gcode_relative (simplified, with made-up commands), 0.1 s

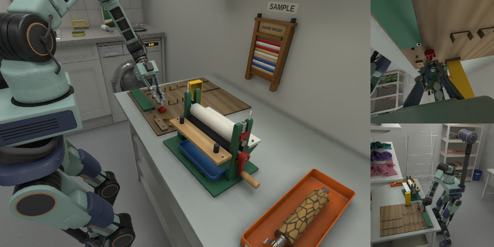R 437 169 76, 12 -70 -71, 99 16 0, 16. Base. Camera 121 -639 519, 41 72 -56, 88 -48 1

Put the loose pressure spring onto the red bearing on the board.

G91 G1 X-0.2 Y0.7 Z-1.5 A0.0 B0.0 C0.0 S9.4
